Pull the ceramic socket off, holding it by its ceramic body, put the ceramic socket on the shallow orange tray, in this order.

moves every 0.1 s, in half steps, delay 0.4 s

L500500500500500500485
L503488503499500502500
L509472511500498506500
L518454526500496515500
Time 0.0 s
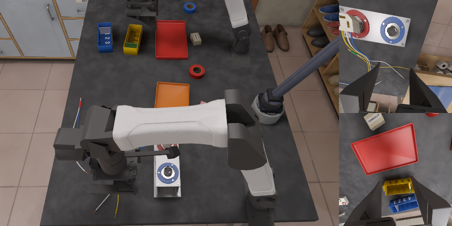C557 R494667457503600499496499400075 L488669309502600501496501400075

L529444544498494520500
L541450560500494523500
L548466570499494525500
L550484573500494523500
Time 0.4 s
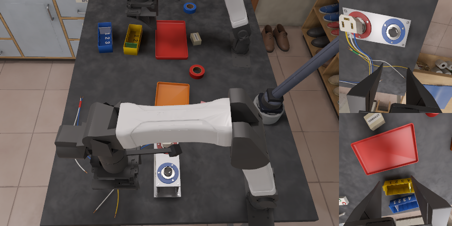C557 R494667457503600499496499400075 L489665311498600501497501400060

L552494573498492522500
L543500560499494518500
L533502545500496515500
L521500529499496510500
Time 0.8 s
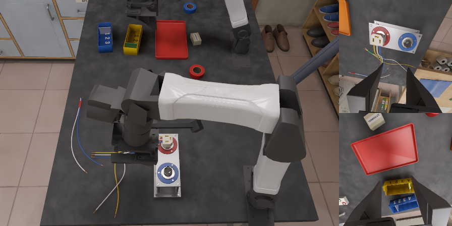C557 R494667457503600499496499400075 L497657323483599500500500400060

L513500514
L505500506
L501500502499500502500
hold
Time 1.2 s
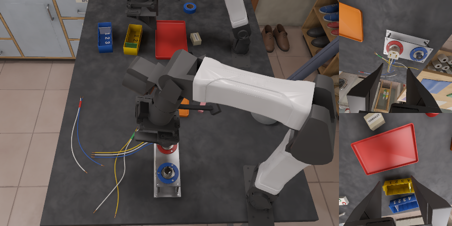C557 R494667457503600499496499400075 L505657334473596499504500400060

hold
L500504500499500502491
L501524502497500503500
L503544505496502505500
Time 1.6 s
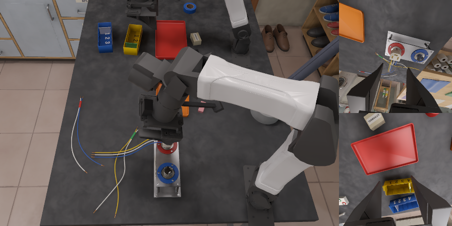C557 R494667457503600499496499400075 L506657336471596499504500400060

L501552504496502505500
L497548503496500505500
L495536503
L495524503
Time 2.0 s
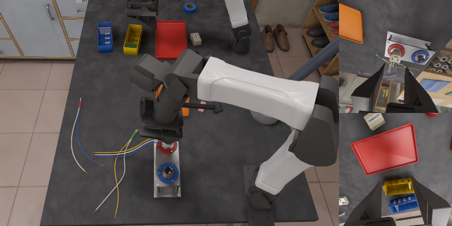C557 R494667457503600499496499400075 L506662336470595497503498400051

L498516501
L500510500
L502506499498500499500
L502504501498502499460
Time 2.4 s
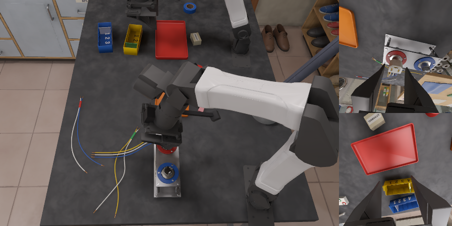C557 R494667457503600499496499400075 L505669337468595496503497400051

L500504500498500499460
L500504500498500499460
L500504500500500500490
L500504500500500500490
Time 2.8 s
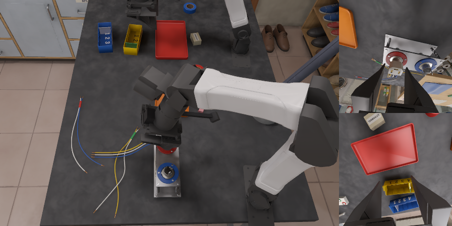C557 R494667457503600499496499400075 L505670337468595496503497400051

L501504502500500500490
hold
L500504500
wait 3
L495458503505500512500
L491414504510500522500
L486378506515500529500
L485358510517500534500
L488402507513500527500
L500498500503500505500
L512556493492500485500
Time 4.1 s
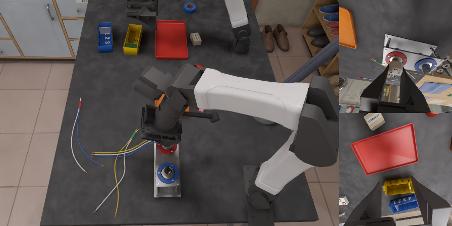C557 R494667457503600499496499400075 L505669336467594496503497400031

hold
hold
hold
hold
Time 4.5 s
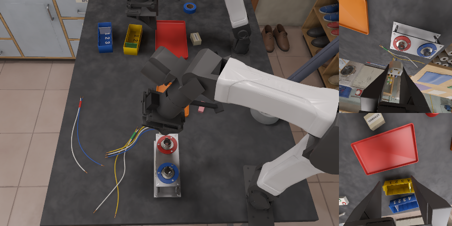C557 R494667457503600499496499400075 L503659337458591501503503400031

L470484497495500509500
L437462494493500519500
L416438495494502529500
L413422498496502536500
L423418515498502537500
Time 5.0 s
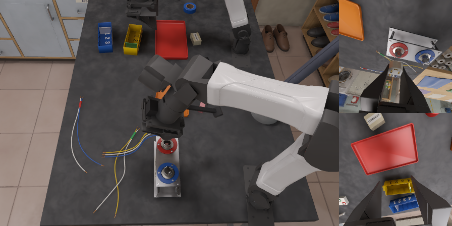C557 R494667457503600499496499400075 L504661337461592499503500400031

L435424539498506535500
L459448569499510525500
L483470601500514515500
L497488618500516508500
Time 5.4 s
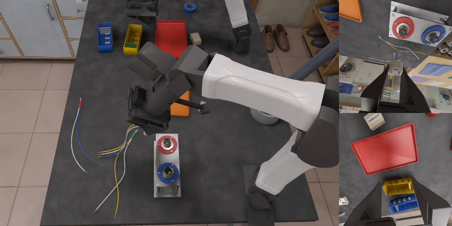C557 R494667457503600499496499400075 L491651336446584496503497400031

L501494619501516504500
L504498616501514502500
L506498616501514502500
L511504620499514502500
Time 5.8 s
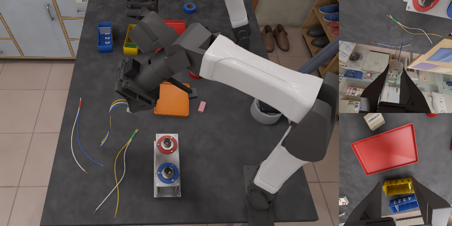C557 R494667457503600499496499400075 L483641348433574500497497400031

L515512613501514498500
L532536590498512491500
L551562562496508484500
L565582529494504477500
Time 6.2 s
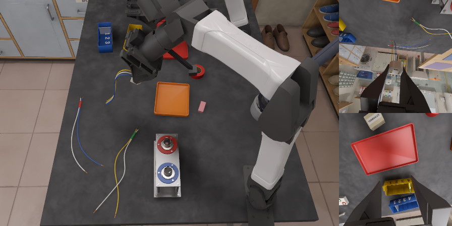C557 R494667457503600499496499400075 L484641372432573507486497401031

L568592503495502474500
L567600490493500473500
L563598489495498474500
L557596491496498476500
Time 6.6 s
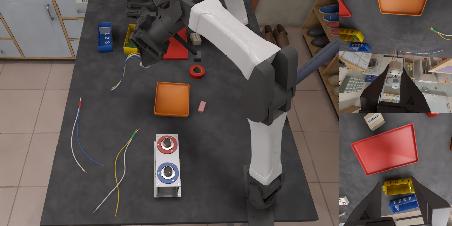C557 R494667457503600499496499400075 L492649391438578512477497403031

L546592492498500477500
L533578495499500481500
L521560498498500487500
L513540499
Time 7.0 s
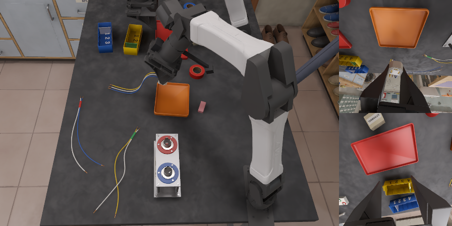C557 R494667457503600499496499400075 L503667389452588508477496403031

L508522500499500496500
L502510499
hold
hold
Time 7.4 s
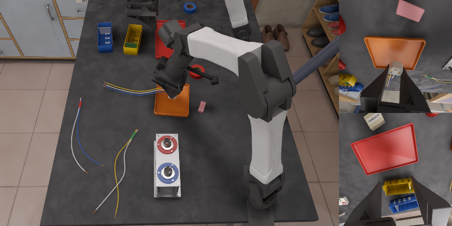C557 R494667457503600499496499400075 L510683388465593506476497403031

L499520502502500507500
L498532501506500516500
L496532499505498518500
L497514503506500514500
L498510501502500507500
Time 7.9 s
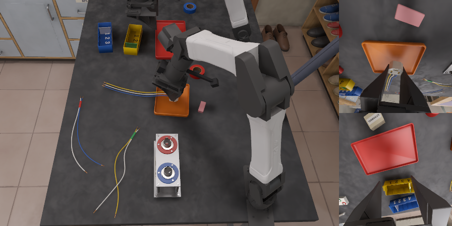C557 R494667457503600499496499400075 L511685388465593506476498403031

hold
hold
L501504496499500502517
L501498498499500502521
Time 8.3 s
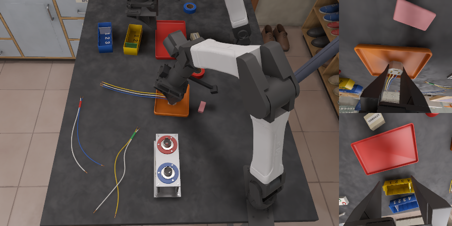C557 R494667457503600499496499400075 L510689388456589509477499403031

hold
hold
L500498500
L502494501
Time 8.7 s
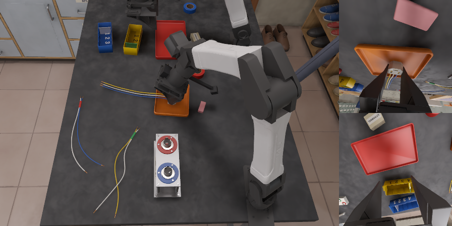C557 R494667457503600499496499400075 L510689388455589510477499403052

L504476499499500502500
L509452498500500506500
L517420499503500511500
L526402497506500516500
L528406496506498516500
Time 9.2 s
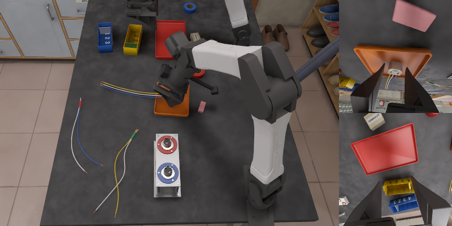C557 R494667457503600499496499400075 L511688387455589509477498403052

L526422495504498514500
L520444495502500509500
L516458496500500506500
L509474498
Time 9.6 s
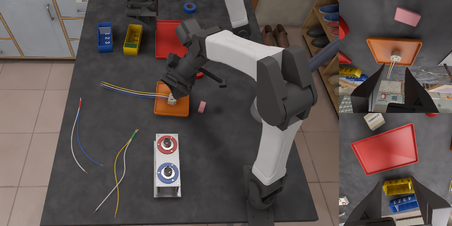C557 R494667457503600499496499400075 L514674387449585511476498403052

hold
hold
hold
hold
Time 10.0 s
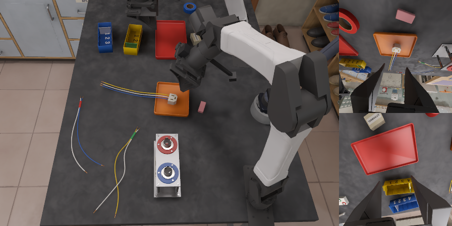C557 R494667457503600499496499400075 L518665386444582511477497403052

hold
hold
hold
hold
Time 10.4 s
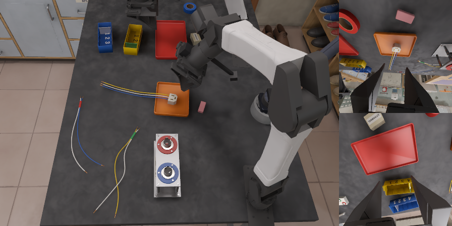C557 R494667457503600499496499400075 L518665386444582511477497403052

hold
hold
hold
hold
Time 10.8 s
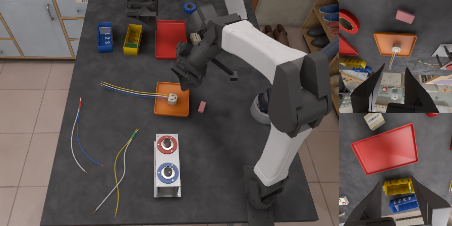C557 R494667457503600499496499400075 L518665386444582511477497403052

done
